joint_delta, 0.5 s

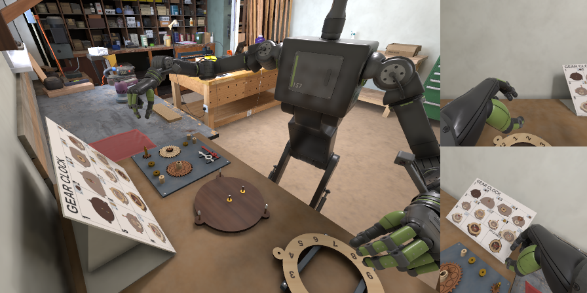R joints 32 68 -20 94 77 -47 9, 564 -404 1051, 31 25 -92, 94 6 33, 9, tips 15 29 124, 16 61 124, 6 44 74, -10 40 65, -21 39 59. L joints 7 39 5 105 63 -30 15, 564 307 1022, 60 -55 -58, -78 -24 -58, 45, tips 15 -17 124, 24 -77 125, 7 -77 125, -10 -40 66, -21 -39 60. Torso joints 460. Base. Camera 886 252 1362, -63 -55 -54, -67 74 2

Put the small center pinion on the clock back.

R660432416363510304294504t500498500i499505501m500500501r500500500l500500501 L499500500501500500500499t500500500i500501500m500500500r500500500l500500501 B500500500
